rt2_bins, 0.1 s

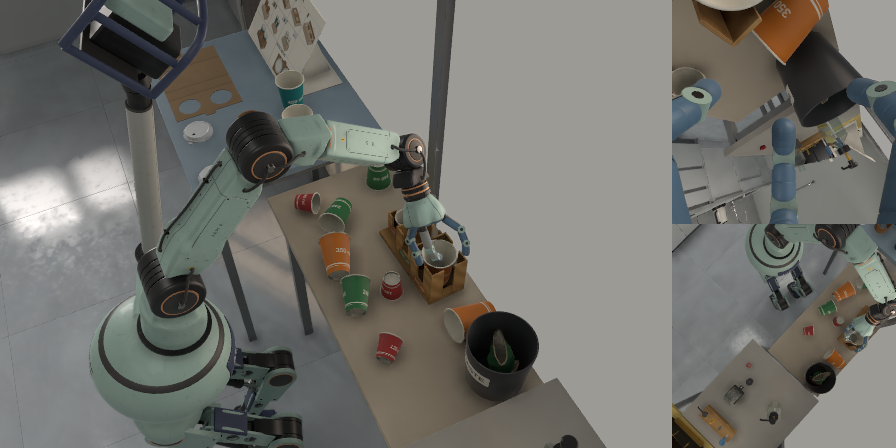R 535 -10 206, 20 -62 -76, 56 -57 61, 70, tips 0 -62 147, 54 31 147, 5 -3 135. Base. Camera 249 -868 1437, 5 63 -77, 99 -15 -6

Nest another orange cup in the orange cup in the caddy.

0 126 119 126 140 119 115 129 128 128 128 128 128 128 128 128 128 128 128 128
